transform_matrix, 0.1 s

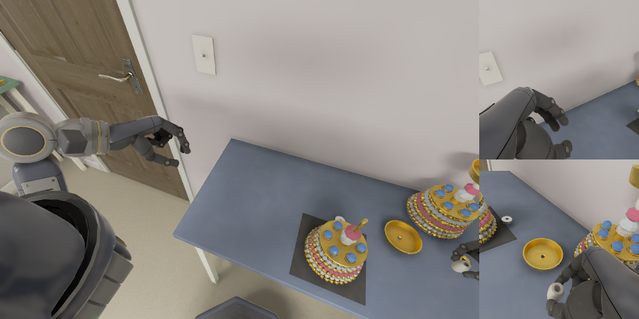R 425 -431 69, -20 35 -91, 87 50 0, 9, tips 15 31 124, 15 64 125, 7 44 65, -10 41 57, -21 40 53. L 342 262 283, 17 -54 -82, -94 17 -30, 19, tips 15 -30 124, 24 -64 125, 6 -64 125, -10 -40 66, -21 -40 59. Base. Camera 104 27 628, 60 23 -76, 36 -93 0
right matrix: -0.456 0.866 -0.202 0.425 0.792 0.499 0.352 -0.431 0.406 0.000 -0.914 0.069; gripper: 0.009; thumb: 0.015 0.031 0.124; index: 0.015 0.064 0.125; middle: 0.007 0.044 0.065; ring: -0.010 0.041 0.057; little: -0.021 0.040 0.053
left matrix: -0.302 -0.938 0.171 0.342 -0.824 0.167 -0.541 0.262 0.479 -0.304 -0.823 0.283; gripper: 0.019; thumb: 0.015 -0.030 0.124; index: 0.024 -0.064 0.125; middle: 0.006 -0.064 0.125; ring: -0.010 -0.040 0.066; little: -0.021 -0.040 0.059
base: 0.000 0.000 0.000

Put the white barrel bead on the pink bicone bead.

right matrix: -0.456 0.866 -0.203 0.426 0.791 0.499 0.353 -0.431 0.407 0.001 -0.913 0.069; gripper: 0.000; thumb: 0.016 0.046 0.119; index: 0.017 0.049 0.120; middle: 0.007 0.045 0.063; ring: -0.011 0.042 0.056; little: -0.021 0.041 0.052
left little: -0.021 -0.040 0.058
